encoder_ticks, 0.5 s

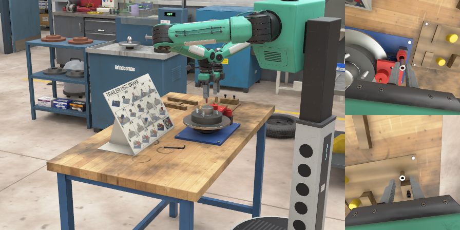R joints 74 41 -105 89 77 -66 38, 590 -247 70, -2 0 -100, 25 -97 0, 36. L joints 84 32 -113 119 73 -68 -75, 431 93 146, -2 -3 -100, 24 -97 2, 15. Torso joints 836. Base. Camera -921 2082 806, 59 -75 -30, -78 -62 0
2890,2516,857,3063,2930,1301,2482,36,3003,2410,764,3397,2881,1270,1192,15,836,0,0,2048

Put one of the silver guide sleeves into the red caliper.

2890,2516,857,3063,2930,1301,2482,36,2987,2410,751,3390,2846,1279,1199,0,836,0,0,2048
